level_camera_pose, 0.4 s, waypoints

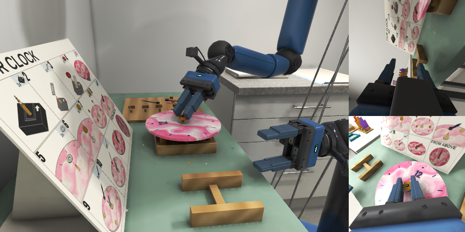R 25 220 604, -50 60 -62, -78 0 63, 22. L 182 237 430, -94 0 -33, 0 100 0, 60. Base. Camera 1157, 0 36 93, 100 -1 0
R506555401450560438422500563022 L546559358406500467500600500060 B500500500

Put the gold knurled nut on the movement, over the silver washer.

R506557401450560438422500563037
